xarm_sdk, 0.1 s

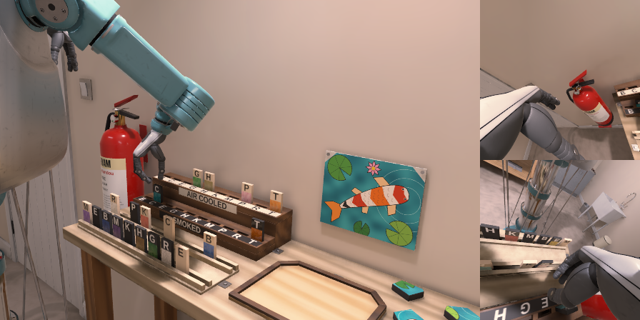R 382 -282 139, 6 -24 -97, -20 95 -25, 19, tips 15 30 124, 22 64 125, 4 64 125. L 409 -20 442, 0 0 -100, -100 0 0, 96, tips 15 12 123, 21 -106 124, 4 -106 125. Base. Camera -699 -619 489, 96 8 -26, 9 -100 3
right.set_servo_cartesian([382.3, -282.4, 139.2, -165.5, 0.3, -167.9])
right.set_gripper_position(170)
right.move_thumb(15.4, 29.7, 124.0)
right.move_index(21.6, 63.5, 125.3)
right.move_middle(4.3, 64.3, 125.3)
left.set_servo_cartesian([409.2, -19.9, 442.3, -180.0, 0.0, -90.0])
left.set_gripper_position(850)
left.move_thumb(15.2, 12.0, 123.1)
left.move_index(21.2, -105.7, 124.2)
left.move_middle(4.1, -106.2, 125.3)
base.move(0.0, 0.0, 0.0)

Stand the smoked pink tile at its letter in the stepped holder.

right.set_servo_cartesian([366.4, -263.1, 121.2, -176.2, -0.6, -144.3])
right.set_gripper_position(169)
right.move_thumb(14.7, 30.1, 124.0)
right.move_index(21.6, 63.6, 125.3)
right.move_middle(4.4, 64.3, 125.2)
left.set_servo_cartesian([409.1, -20.0, 442.5, -180.0, 0.0, -90.0])
base.move(-0.1, 0.0, 0.0)
